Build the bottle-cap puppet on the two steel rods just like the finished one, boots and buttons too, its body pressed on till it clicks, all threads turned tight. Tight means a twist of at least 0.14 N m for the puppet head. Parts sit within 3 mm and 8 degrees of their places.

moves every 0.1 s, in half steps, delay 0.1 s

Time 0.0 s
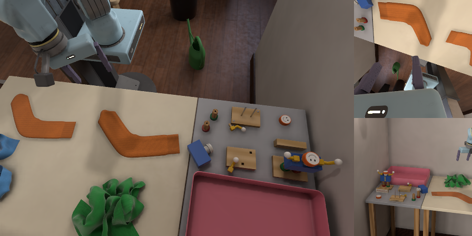C564 R433596323513599488407508464072e422529408

hold
B501500494
B502500480
B503500462
B505500448
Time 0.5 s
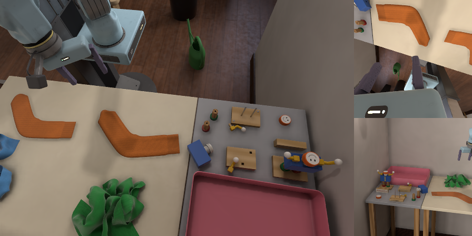C564 R429596321512599488406508468072e422529407

B506500442
B505501444
B503501454
B501500470
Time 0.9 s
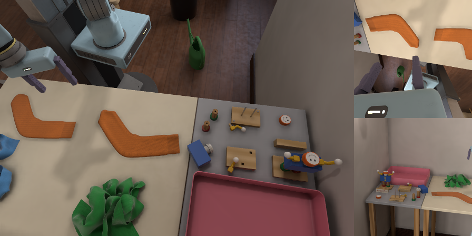C564 R409596316510599486402508484072e417529402

hold
hold
hold
hold
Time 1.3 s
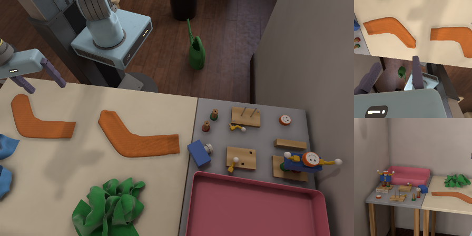C564 R405596315510599486401508487072e415529401

hold
R520504487494496497461
R545510469489492494500
R574514451478488491500
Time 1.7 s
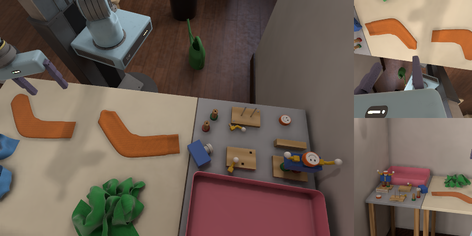C564 R408597313511598483402509485068e415529400

R592516438468486489500
R605518434464486487500
R611518434464486487500
R615512439461490487500
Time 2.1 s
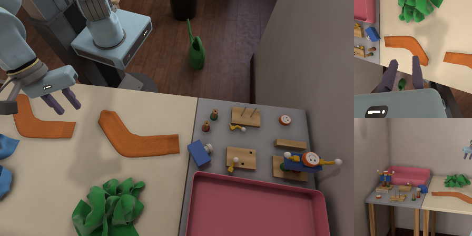C564 R428601300522590463405512473033e419531397

R616510443461492484500
R618508446461494481500e509514478
R615508451461498481500e504516472
R608506461467502482500e503518470
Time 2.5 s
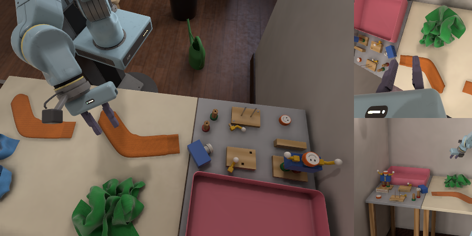C564 R453603288534574442408514464033e424534393

R596506469474504483500
R585506474477504483500
R577508481482506484500
R569506483487508485500e471530451
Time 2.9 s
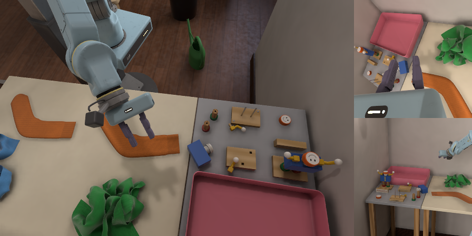C564 R474605281540557428409518464033e423539385

R573506485487510485500e485536451
R585516490488516481500
R602532496493522477500
R603552512501528480500
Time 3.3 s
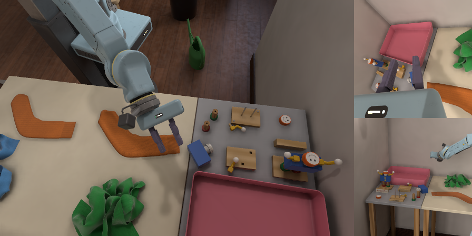C564 R491609279538546420408527471033e421547374

R593570531511534485500
R571574548520534492500e585534498
R555578561528532501500e568532500
R541580571534528507500e550532495
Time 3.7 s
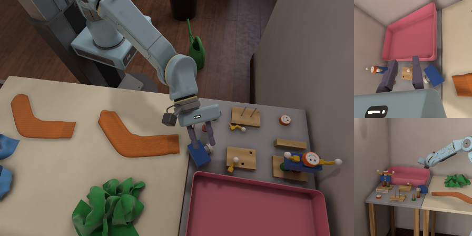C564 R509623286523551417407537497033e439556370

R537584588542524513500e545532496
R530578600546520518500e544528501
R523570609549518521500e541526503
R517560604546512520500e535524503
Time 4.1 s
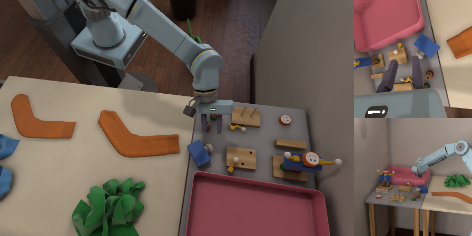C564 R516640306502576435406523524033e449563370

R514548593539508519500e527526497
R509534575529504517500e520524495
R505522553519502512500
R503512530511502506500
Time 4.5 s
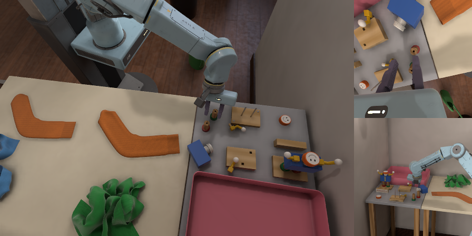C564 R519650325488589456405503532033e455568370

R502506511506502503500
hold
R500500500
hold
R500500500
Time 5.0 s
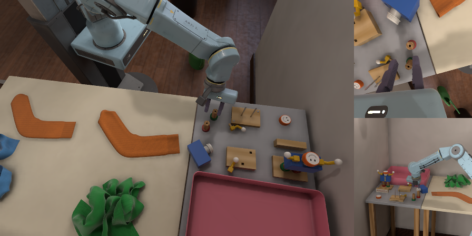C564 R519651327486590460406500533033e457569370

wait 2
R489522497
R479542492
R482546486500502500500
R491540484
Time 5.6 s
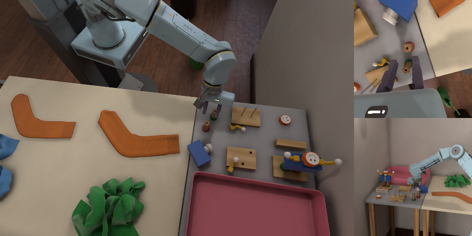C564 R517656326486590460406500533033e456571369

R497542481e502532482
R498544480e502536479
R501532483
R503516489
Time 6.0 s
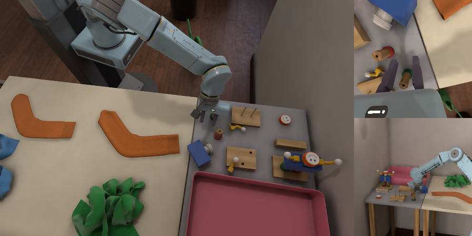C564 R516665322485590460406500534033e457577365

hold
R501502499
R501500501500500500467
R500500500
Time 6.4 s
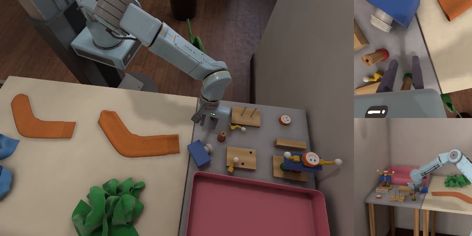C564 R516667321485590460406500534033e458579364

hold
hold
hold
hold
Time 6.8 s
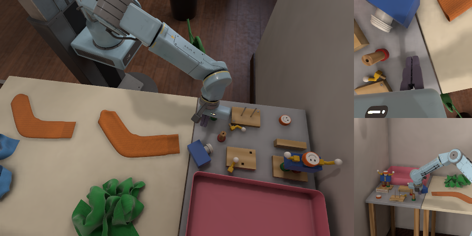C564 R516667321485590460406500534000e458579364

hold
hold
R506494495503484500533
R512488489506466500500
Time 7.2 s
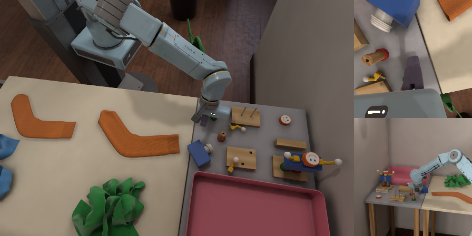C564 R516667321485590460406500534000e458579364

R519480482507446499500
R528474477507430499500
R528470472504422499500e445518464
R528470472500420497500e445526461
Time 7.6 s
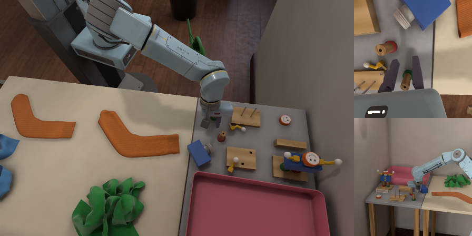C564 R521663318500592462400499496033e451580360

R524474476496428496500e452524468
R521478481493440495500e464522476
R515484487494456497500e475518482
R510488491496472498500e485512489
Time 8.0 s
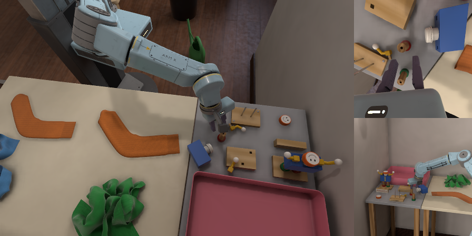C564 R526657313522591466416500446033e441585353

R507494496497486500500
hold
hold
hold
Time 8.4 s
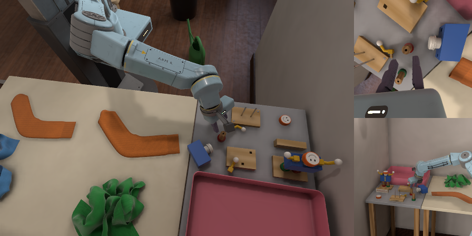C564 R528656311526591467424499435033e439587351

hold
R505520493
R509540486500498500500
R515550484
R515544487
